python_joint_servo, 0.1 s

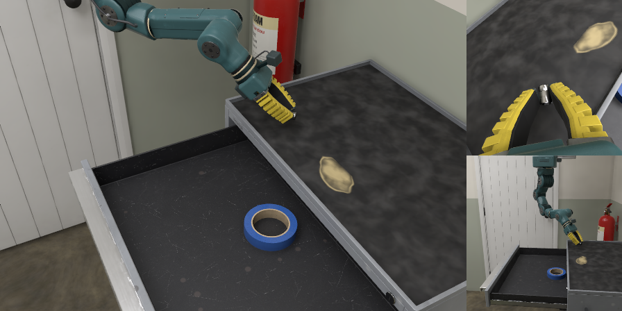R joints 52 -42 70 73 11 -55 165, 261 -375 152, 55 -46 -69, -64 -77 0, 16. Torso joints 438. Base. Camera -286 -1164 812, 35 69 -64, 89 -45 0
arm.servo_j([0.910, -0.740, 1.225, 1.267, 0.186, -0.968, 2.884])
arm.gripper.move(0.016)
torso.move(0.438)
base.move(0.000, 0.000, 0.000)

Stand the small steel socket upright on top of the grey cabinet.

arm.servo_j([0.900, -0.711, 1.236, 1.242, 0.166, -1.022, 2.857])
arm.gripper.move(0.010)
